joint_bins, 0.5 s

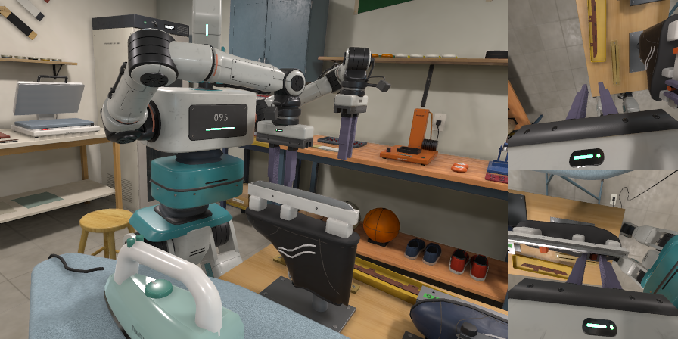R joints 120 12 -102 96 -61 83 -22, 390 5 254, 1 0 -100, -98 -21 0, 30. L joints 135 52 -111 106 120 -98 63, 400 255 322, 0 -1 -100, 21 -98 1, 26. Torso joints 326. Base. Camera 930 -587 517, -71 66 -26, 67 74 5

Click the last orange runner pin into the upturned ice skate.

139 117 137 104 142 145 120 120 128 128 128 129 128 128 128 52 129 128 128 128
